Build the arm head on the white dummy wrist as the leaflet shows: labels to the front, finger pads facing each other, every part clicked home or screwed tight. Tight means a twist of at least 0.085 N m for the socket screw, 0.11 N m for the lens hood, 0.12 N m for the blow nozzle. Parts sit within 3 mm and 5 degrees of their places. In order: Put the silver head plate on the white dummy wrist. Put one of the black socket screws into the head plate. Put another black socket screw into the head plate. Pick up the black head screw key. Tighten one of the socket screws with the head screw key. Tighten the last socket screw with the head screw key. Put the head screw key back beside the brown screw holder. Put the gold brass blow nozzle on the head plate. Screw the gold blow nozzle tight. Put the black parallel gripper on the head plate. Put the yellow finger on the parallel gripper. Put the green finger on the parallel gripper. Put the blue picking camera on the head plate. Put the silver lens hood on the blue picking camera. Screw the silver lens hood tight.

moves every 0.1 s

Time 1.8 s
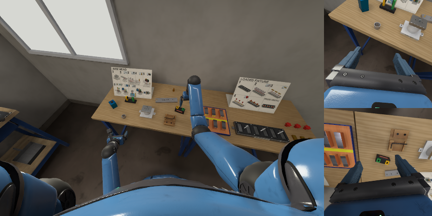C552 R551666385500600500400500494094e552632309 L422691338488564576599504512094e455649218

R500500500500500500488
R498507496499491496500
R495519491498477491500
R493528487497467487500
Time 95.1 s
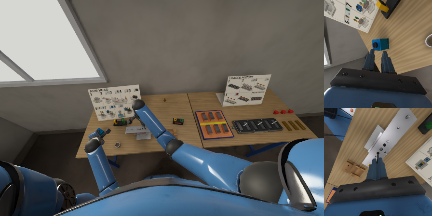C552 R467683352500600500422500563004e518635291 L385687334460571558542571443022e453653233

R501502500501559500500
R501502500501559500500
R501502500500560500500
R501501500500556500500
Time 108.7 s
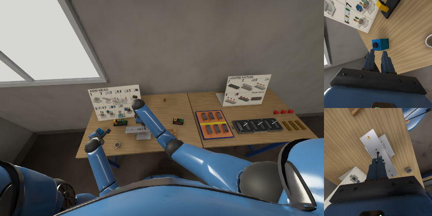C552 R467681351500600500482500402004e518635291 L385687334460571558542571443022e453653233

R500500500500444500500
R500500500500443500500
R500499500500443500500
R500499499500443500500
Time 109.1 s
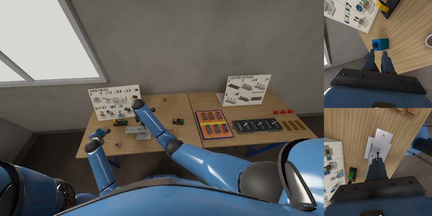C552 R467681351500600500562500422004e518635291 L385687334460571558542571443022e453653233

R500499499500444500500
R501500499500443500500
R501500500500446500500
R501501500500460500500
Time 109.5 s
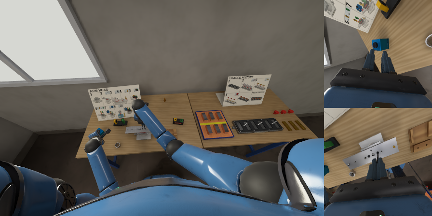C552 R467681351500600500600500495004e518635291 L385687334460571558542571443022e453653233

R500502500500477500500
R500505500500490500500
R500506500500497500500
R500504500
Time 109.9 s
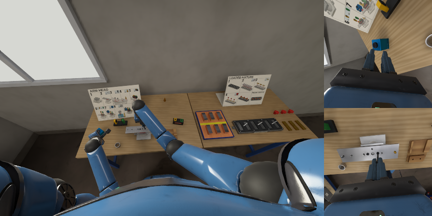C552 R467683351500600500599500516004e519636291 L385687334460571558542571443022e453653233

hold
hold
R500502500500524500500
R500502500500548500500
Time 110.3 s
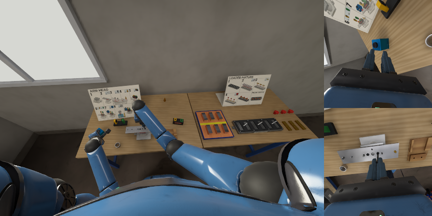C552 R467683351500600500600500502004e518636291 L385687334460571558542571443022e453653233

R500502500500557500500
R500502500500559500500
R500502500500559500500
R500502501500559500500
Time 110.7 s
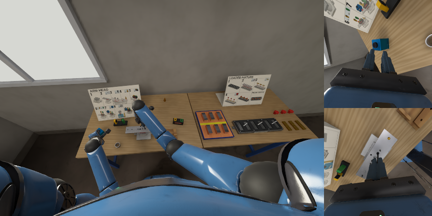C552 R467683351500600500567500426004e518635291 L385687334460571558542571443022e453653233

R500502501500559500500
R500502501500558500500
R501502500500558500500
R501502500500559500500
